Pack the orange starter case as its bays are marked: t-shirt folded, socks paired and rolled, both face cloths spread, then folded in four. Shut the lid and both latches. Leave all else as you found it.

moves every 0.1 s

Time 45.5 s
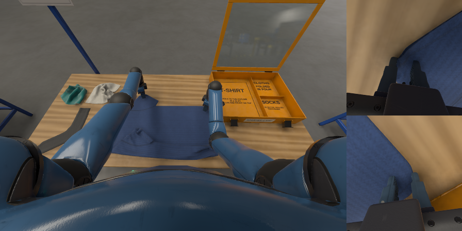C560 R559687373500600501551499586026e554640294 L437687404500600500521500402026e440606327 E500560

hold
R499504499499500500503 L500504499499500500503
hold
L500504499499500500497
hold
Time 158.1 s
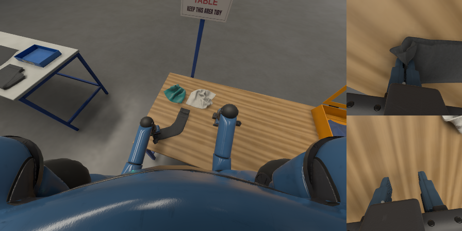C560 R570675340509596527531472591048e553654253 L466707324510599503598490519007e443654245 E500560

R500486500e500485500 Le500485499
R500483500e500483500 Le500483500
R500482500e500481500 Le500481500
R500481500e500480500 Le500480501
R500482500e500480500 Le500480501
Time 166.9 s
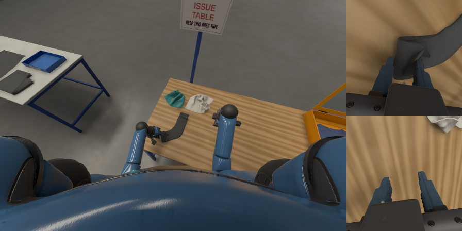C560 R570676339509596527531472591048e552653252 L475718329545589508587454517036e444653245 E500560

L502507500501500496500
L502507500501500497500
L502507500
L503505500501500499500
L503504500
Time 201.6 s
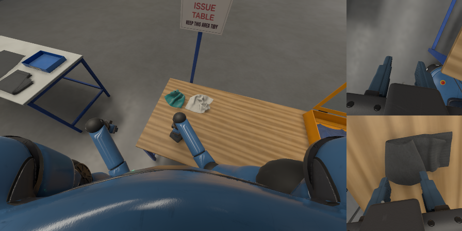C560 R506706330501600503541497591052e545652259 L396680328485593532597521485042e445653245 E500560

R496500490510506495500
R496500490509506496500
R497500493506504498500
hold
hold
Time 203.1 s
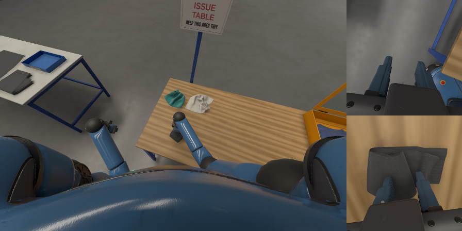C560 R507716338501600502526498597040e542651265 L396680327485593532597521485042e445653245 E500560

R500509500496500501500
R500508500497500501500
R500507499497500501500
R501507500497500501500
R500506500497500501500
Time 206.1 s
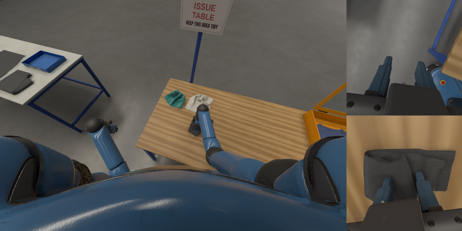C560 R547721351498600492526508596041e550648277 L397680328485593533597521485042e445653245 E500560

R522501507
R521502507
R521502506
R521501506
R520502506
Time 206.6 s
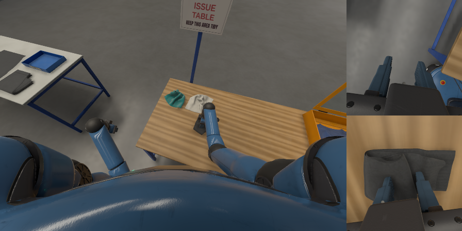C560 R557721354498600493526508596040e554647281 L397680328485593533597521485042e445653245 E500560

R513502504501501500500
hold
hold
hold
hold
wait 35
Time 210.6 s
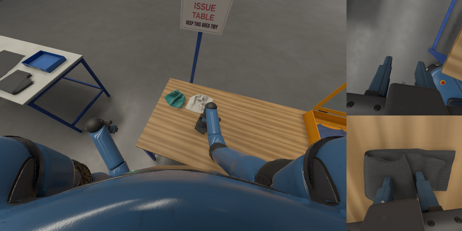C560 R560721355498600493526507596040e555646281 L397680328485593532597521485042e445653245 E500560

R501501498500499499490
R500500496500499499482
R499500495501500499500
R499500495501500499474
R500501495
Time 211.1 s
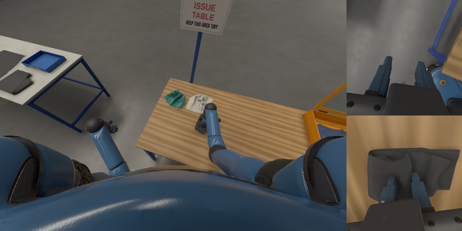C560 R559721353499600494526507596026e554647279 L396680327485593532597521485042e445653245 E500560

R500500497501500499490
R500500498501500499493
R499501498502500499493
R499501498502500499493
hold
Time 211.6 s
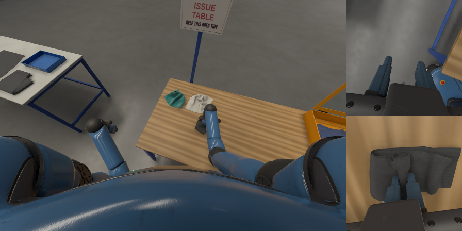C560 R559721352500600496526504597009e554648276 L396680327485593532597521485042e445653245 E500560

R500501498501500500493
R500501499501500500495
hold
hold
hold
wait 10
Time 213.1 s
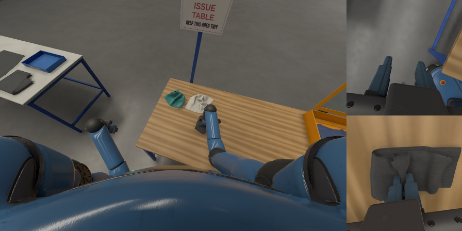C560 R559721352500600497526503597008e554649275 L396680328485593532597521485042e445653245 E500560

R499497499502500500500
R499492498504500499500
R499490497505501499500
R499490496506501499500
R498490495506502498500
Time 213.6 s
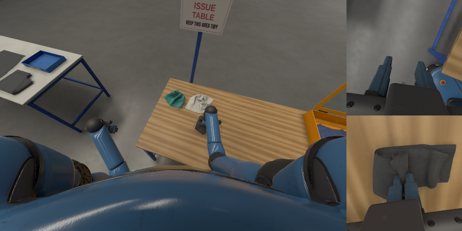C560 R558717351501600505527495596008e553651269 L396680327485593532597521485042e445653245 E500560

R498490495506502498500
R498491495507503498500
R497491494507504498500
R495491491507505498500
R495491490507506497500
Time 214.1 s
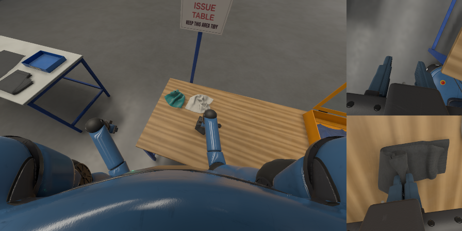C560 R557712348506598517533482593008e552653258 L396680327485593532597521485042e445653245 E500560

R494491488508507497500
R493492487508508497500
R493493487508509497500
R493494488508509496500
R493496488508509496500
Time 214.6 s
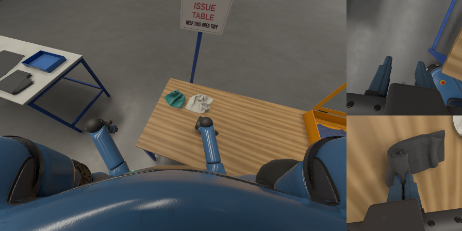C560 R553707341516594530544466583008e552653244 L396680328485593532597521485042e445653245 E500560

R493498487508509496500
R494501486507509495500
R494504486507510495500
R492508485508512494500
R492512484508512493500
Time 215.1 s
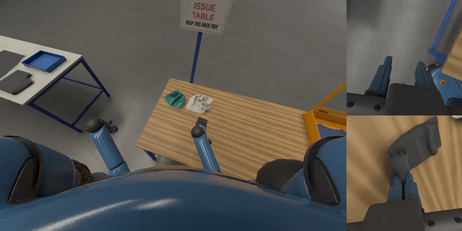C560 R549709333532587538555450568008e555653235 L396680328485593532597521485042e445653245 E500560

R492513484508512493500
R492514484507512494500
R493513485507511494500
R495511487506510494500
R496509491504508496500
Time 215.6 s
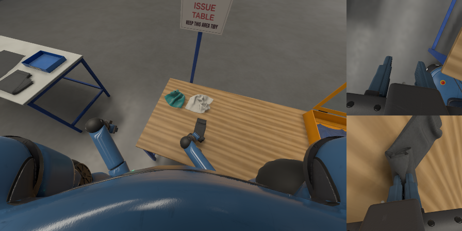C560 R545716325550576541559435548008e558653236 L396680327485593532597521485042e445653245 E500560

R497506494502505497510
R498502497500503499503
R499500499500501500516
hold
R499499499500500500519
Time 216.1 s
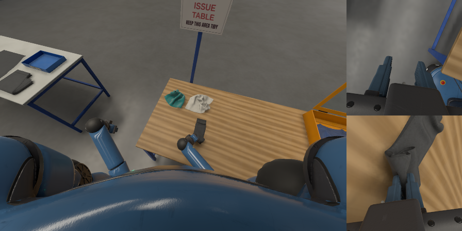C560 R544717323554574540560433544011e558653238 L396680327485593532597521485042e445653245 E500560

R496498497499500501500
R494498495499500502514
R491498493498500503500
R489498492497500504500
R490497493497500504500
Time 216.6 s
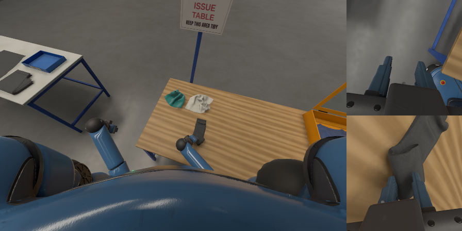C560 R540716321551578537563437546028e559653237 L396680327485593532597521485042e445653245 E500560

R493497494496500505505
R496494497495500506500
R500491500495500507503
R502487502494500508500
R503484502493500509503
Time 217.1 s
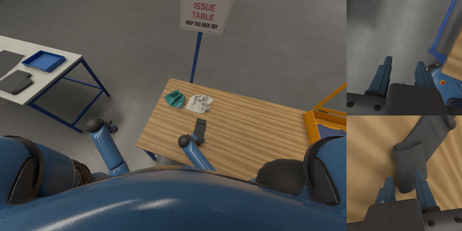C560 R539712319541586530569449551036e559652236 L396680327485593532597521485042e445653245 E500560

R504483503493500510500
R505484503493500510500
R505487504493500510500
R505491504493500509500
R505496505493500509500
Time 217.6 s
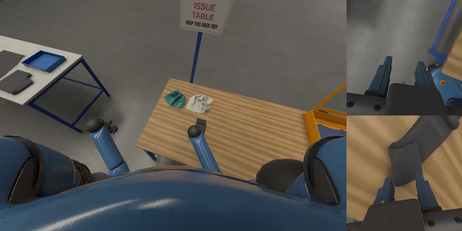C560 R541705321523596517577471557039e555653236 L396680328485593532597521485042e445653245 E500560

R507499505493499509500
R509500507494499508500
R510500508494498508500
R511501509494497508500
R512501510494496507500
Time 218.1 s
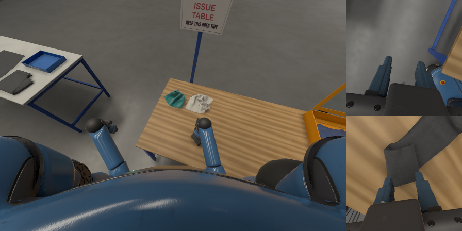C560 R546704325508599507578489561039e552653243 L396680327485593532597521485042e445653245 E500560

R513502511494496507500
R513503510494497507500
R508501507496498504500
hold
hold
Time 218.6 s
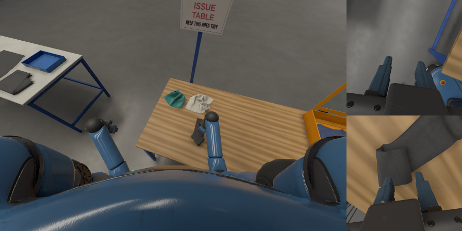C560 R551705329497600497575504566039e552653251 L396680327485593532597521485042e445653244 E500560

R500500499
R500501499500500500500
R499507500498498502500
R497513500497497504497
R497515500496497504500
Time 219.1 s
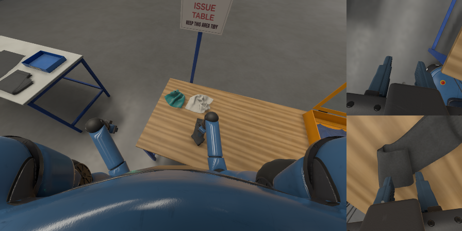C560 R550708329495600495573507568039e552653252 L396680328485593532597521485042e445653245 E500560

R497515499496497504500
R498514499498498503500
R499513500499498502500
R499512500
R500512500500500500500
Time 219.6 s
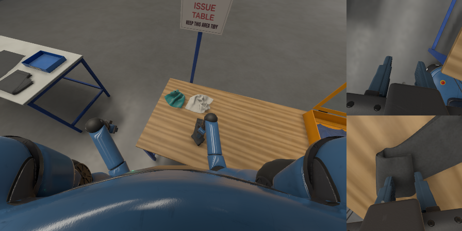C560 R549716329490599490570514570036e552653255 L396680328485593532597521485042e445653245 E500560

R500513500
R500512500
R500509500
R500506500500500500497
R500503499
